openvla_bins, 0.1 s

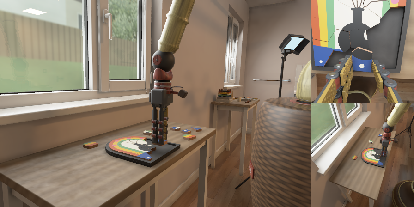R 23 123 775, -2 99 14, 45 -11 89, 39. Camera 289, 2 -99 -13

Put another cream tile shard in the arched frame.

128 130 125 128 124 127 65
